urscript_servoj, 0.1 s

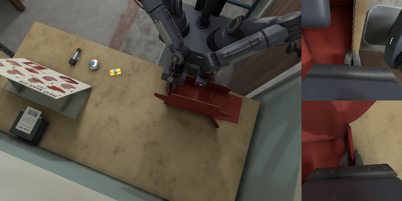R joints -7 32 31 105 -64 52 70, 495 -41 37, 45 2 -89, 4 -100 0, 17. L joints 1 27 35 106 -35 68 -38, 398 86 35, 1 0 -100, -100 -3 -1, 4. Torso joints 343. Base. Camera 835 -19 1049, -24 -9 -97, -36 93 1
servoj([-0.1183, 0.5596, 0.5418, 1.8368, -1.1199, 0.9016, 1.2160]) # right
rq_move(215) # right
servoj([0.0165, 0.4649, 0.6102, 1.8518, -0.6144, 1.1790, -0.6573]) # left
rq_move(247) # left
set_torso([0.343])
set_base([0.000, 0.000, 0.0000])

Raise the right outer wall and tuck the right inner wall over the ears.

servoj([-0.1240, 0.5433, 0.5084, 1.8853, -1.2037, 0.8458, 1.2950]) # right
rq_move(235) # right
servoj([0.0198, 0.4737, 0.6110, 1.8544, -0.6136, 1.1767, -0.6707]) # left
rq_move(255) # left
set_base([0.000, 0.000, -0.0003])
